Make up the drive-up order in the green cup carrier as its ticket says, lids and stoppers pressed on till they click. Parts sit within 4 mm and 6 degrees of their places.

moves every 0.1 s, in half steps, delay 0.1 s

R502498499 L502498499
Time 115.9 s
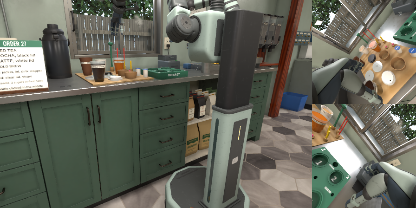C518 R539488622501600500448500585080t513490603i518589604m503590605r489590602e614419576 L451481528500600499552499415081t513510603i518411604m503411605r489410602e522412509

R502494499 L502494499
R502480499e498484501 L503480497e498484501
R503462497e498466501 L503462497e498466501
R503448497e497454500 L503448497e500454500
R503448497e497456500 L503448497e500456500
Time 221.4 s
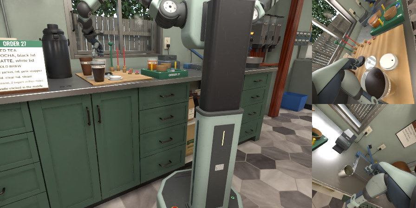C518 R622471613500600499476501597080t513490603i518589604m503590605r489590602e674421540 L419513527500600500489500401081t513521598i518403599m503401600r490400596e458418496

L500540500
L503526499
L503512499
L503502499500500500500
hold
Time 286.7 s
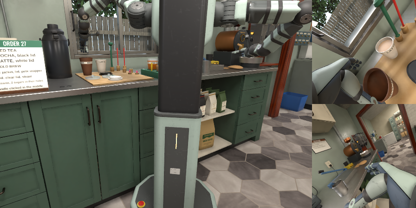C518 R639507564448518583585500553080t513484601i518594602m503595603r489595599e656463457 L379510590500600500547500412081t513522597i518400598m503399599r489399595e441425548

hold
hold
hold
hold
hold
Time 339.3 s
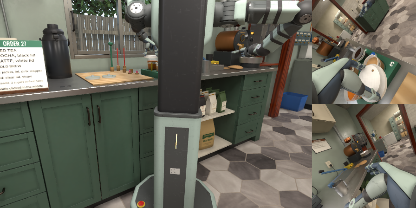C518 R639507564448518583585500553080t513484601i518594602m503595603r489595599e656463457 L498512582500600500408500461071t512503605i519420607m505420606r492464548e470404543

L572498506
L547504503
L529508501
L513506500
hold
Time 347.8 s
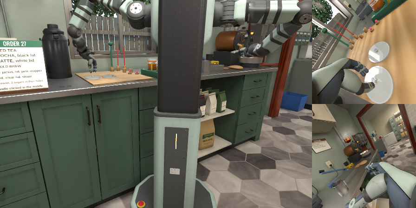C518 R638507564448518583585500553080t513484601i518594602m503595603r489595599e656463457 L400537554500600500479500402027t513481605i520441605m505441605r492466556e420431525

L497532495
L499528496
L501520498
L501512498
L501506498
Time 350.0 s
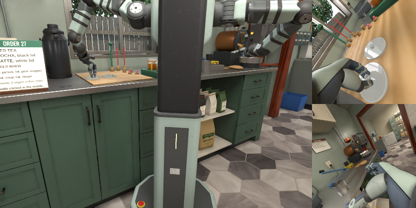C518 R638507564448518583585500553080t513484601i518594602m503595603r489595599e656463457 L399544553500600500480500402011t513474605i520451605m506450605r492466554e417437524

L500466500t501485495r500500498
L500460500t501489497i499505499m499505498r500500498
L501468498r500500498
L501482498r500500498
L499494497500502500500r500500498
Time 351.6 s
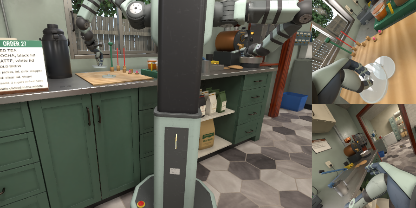C518 R638507564448518583585500553080t513484601i518594602m503595603r489595599e656463457 L413525561501600500479500402010t513474604i520451606m505450605r492465548e431419531

L592466553t501489497i499505498m500505498
L592468553501500498500
L594470555i499505498
L594472555501500498500
L594474555501500498500
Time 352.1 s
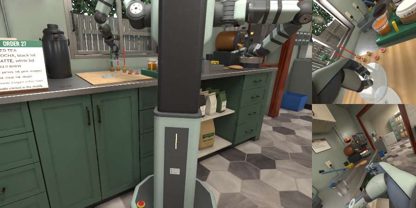C518 R638507564448518583585500553080t513484601i518594602m503595603r489595599e656463457 L437516576501600500479500402010t513473605i520451605m505450605r492464547e449408537

L594476553
L594476555501500498500
L594478555
L594480555
L594482555501500498500
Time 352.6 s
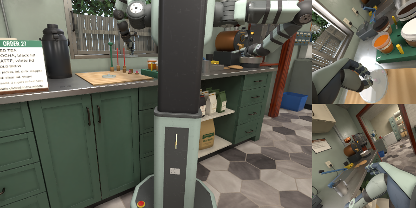C518 R639507564448518583585500553080t513484601i518594602m503595603r489595599e656463457 L462510591502600500479500402010t513473605i520451605m505450605r492464547e472403542

L594482555
L594484555
L590488552503500497500
L578494546
L562498537501500498500
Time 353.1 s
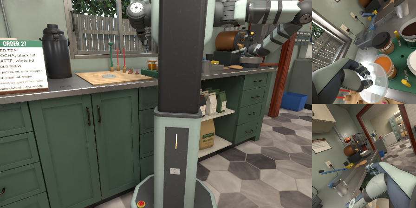C518 R639507564448518583585500553080t513484601i518594602m503595603r489595599e656463457 L487507605503600500479501402010t513473605i520451605m505450605r492464547e493404543

L542502526e517510507
L527506515e499506508
L511506506
hold
hold
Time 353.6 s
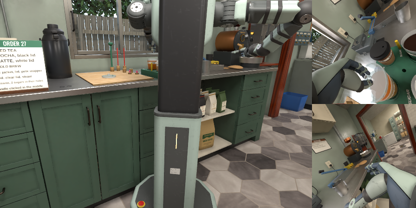C518 R639507564448518583585500553080t513484601i518594602m503595603r489595599e656463457 L498508612504600500479501402010t513473605i520451605m505450605r492464547e498407544

hold
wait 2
L494498498
L492498498
hold
hold
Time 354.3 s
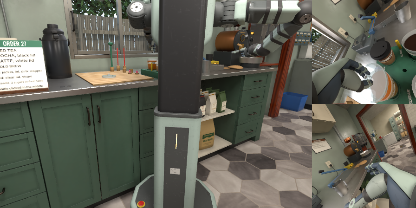C518 R639507564448518583585500553080t513484601i518594602m503595603r489595599e656463457 L498508612504600501479501402010t513473605i520451605m505450605r492464547e498406544

hold
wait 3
L498516499
L498534499498498499500
L498538499
L498532499
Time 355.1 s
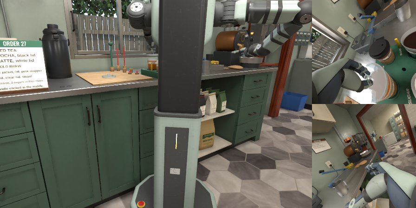C518 R639507564448518583585500553080t513484601i518594602m503595603r489595599e656463457 L498511612504600500480501402010t513473605i520451605m505450605r492464547e498408546

L497524497
L497516497
L497514497
L499514497
L498516499
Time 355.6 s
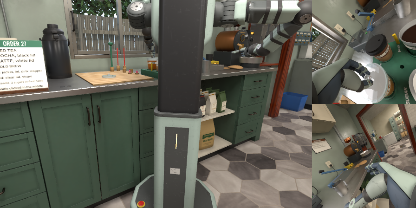C518 R639507564448518583585500553080t513484601i518594602m503595603r489595599e656463457 L498517612504600500480500402010t513473605i520451605m505450605r492464547e497412550

L499520497
L499528497t502487496i499506498m500507498
L499532497t501486496i499507498
L496532499t501485495m499508497
hold
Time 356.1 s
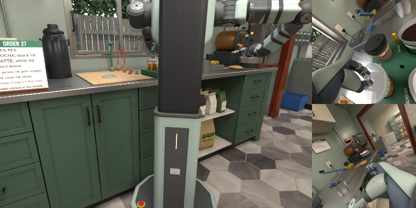C518 R639507563448518583585500553080t513484601i518594602m503595603r489595599e656463458 L498518612504600501480502402010t513473604i520451605m506450605r492464547e497413551

Li498507497
Lm500507497
L496530499498500499500t501489497i499505498m500505498
L496516499t500496500i500502500m500502500
L496502499500498500500t500501500i501500500m500499500
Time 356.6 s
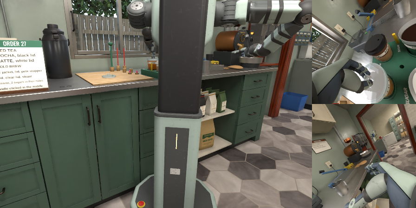C518 R639507563448518583585500553080t513484601i518594602m503595603r489595599e656463457 L498518612504600500480501402010t512474604i520452605m505450605r492464547e497413551

L498500499i500499500
L499500497t500501500m500499500
Lt499500500i500498500m500498500
L497500495t500502500i500496500m500496500
Lt500507500i500491500m500493500r500501502
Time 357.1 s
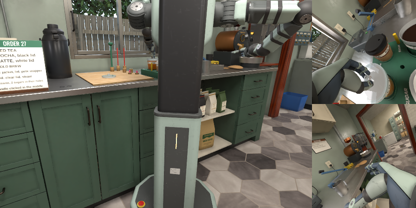C518 R639507564448518583585500553080t513484601i518594602m503595603r489595599e656463457 L498518612504600500481501402014t512476604i521450605m505448605r492464547e497412550

Lt500509500i499491500m500493500r500501504
Lt500509500r500500505
Lt500507500r500501505
L497498497t500505500r500501504
L497482497r500501503
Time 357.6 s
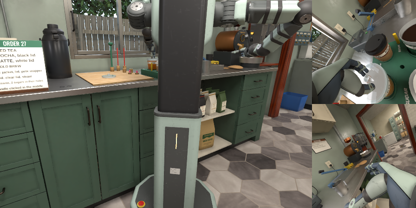C518 R639507564448518583585500553080t513484601i518594602m503595603r489595599e656463457 L498518612504600500481501402031t512484604i520441605m505441605r492465553e497412550

L497464497t500499500
L488460492500502500500t500496500r500500501
L475468486t500495500r500500501
L450482471500504500500
L426496457500504500500
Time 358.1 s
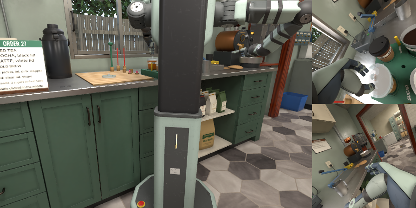C518 R639507564448518583585500553080t513484601i518594602m503595603r489595599e656463457 L495510610504600500479501402029t512482604i520441605m505441605r492466555e496408546

L410508448500506500500
L403516443499506502500
L403520442499506502500
L405522442499508502500
L405524444499508502500
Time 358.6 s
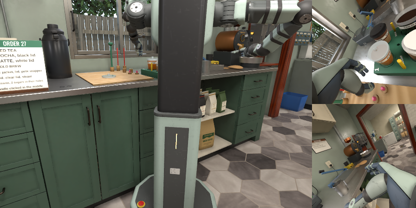C518 R638507564448518583585500553080t513484601i518594602m503595603r489595599e656463457 L471513597503600500475501403028t512481604i520441605m505441605r492466555e478405545

L405526444499506502500
L405528442499506502500
L405530442499506502500
L405534444501506503500
L408536445501508503500
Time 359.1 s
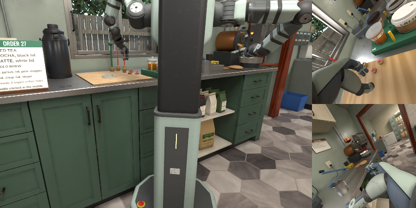C518 R638507564448518583585500553080t513484601i518594602m503595603r489595599e656463457 L447520582502600500469500405028t512481604i520441605m505441605r492466555e454410543

L412540447499508502500
L415542450499506502500
L427542458499504502500
L444540465
L466534476500502500500
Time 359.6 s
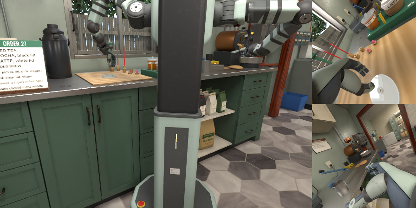C518 R638507564448518583585500553080t513484601i518594602m503595603r489595599e656463457 L426531570500600500464500407028t512481604i520441605m505441605r492466555e435421538

L482528486
L494516494
hold
hold
L501498498
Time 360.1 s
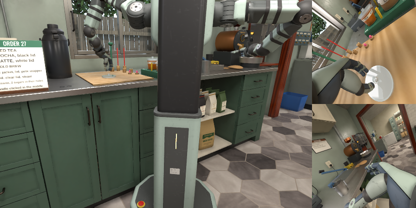C518 R638507564448518583585500553080t513484601i518594602m503595603r489595599e656463457 L422536568501600500463500407028t512481604i520441605m505441605r492466555e429427537

hold
hold
hold
L503500499
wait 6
L501514498
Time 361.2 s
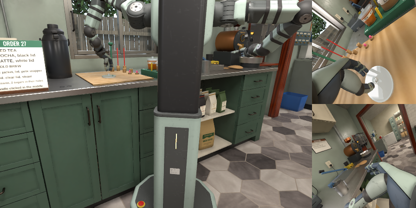C518 R638507564448518583585500553080t513484601i518594602m503595603r489595599e656463457 L422536568500600500463500407028t512481604i520441605m505441605r492466555e429427537

L501530498499500502500
L499536497
L499530497
L501522498
L501514498
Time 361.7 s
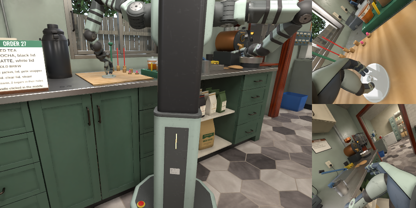C518 R638507564448518583585500553080t513484601i518594602m503595603r489595599e656463457 L422542568500600499463499407028t512481604i520441605m505441605r492466555e427432538

L501506498
hold
Lt500497500i500502500m500501500
Lt501492499i500504499m500504499r500500498
Lt501486497i499507498m500507498
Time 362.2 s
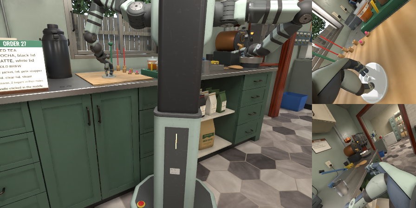C518 R638507564448518583585500553080t513484601i518594602m503595603r489595599e656463457 L423544568500600500463500407027t512481604i520441605m505441605r492466555e426433538

L499500497t501487497i499507498r500500497
L501498498t501490497i499506499m500505499
L501496498r500500498
Li500505500m500504500r500500498
L499498497t501494499i500506499m500504499r500500498
